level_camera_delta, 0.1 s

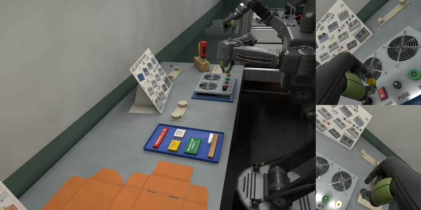R 409 358 1534, 0 100 1, -93 0 36, 4, tips 16 33 124, 16 60 126, 6 43 74, -10 40 66, -21 39 59. L 377 542 1409, -6 100 1, 93 6 -36, 5, tips 15 -32 125, 16 -59 126, 7 -45 66, -10 -42 59, -22 -41 54. Base. Camera 690, -3 47 88, 100 7 0

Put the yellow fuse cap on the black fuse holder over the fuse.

R499500499500500500501t500500500i500501500m500500500r500500499l500500500 L499499500500500500495t501492498i501510497m500500500r500500500l500500500 B495478500
